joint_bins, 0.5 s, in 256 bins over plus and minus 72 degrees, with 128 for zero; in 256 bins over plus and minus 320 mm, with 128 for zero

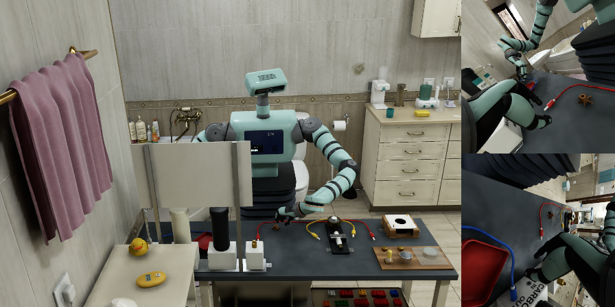R joints 28 53 -22 119 99 -88 -51, 441 -202 106, 57 -2 -82, -32 92 -25, 14, tips 13 21 105, 13 58 105, 5 37 62. L joints 65 41 -61 75 150 -87 -40, 455 64 109, -28 -19 -94, 20 95 -25, 14, tips 13 -20 105, 13 -57 105, 6 -37 62. Torso joints 304. Base. Camera 1912 -23 1089, -91 -7 -41, -5 100 -5

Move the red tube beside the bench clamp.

143 103 108 130 117 128 144 45 128 128 128 128 128 128 128 128 128 83 146 182 132 147 94 122 44 128 128 128 128 128 128 128 128 128 128 128 128 128
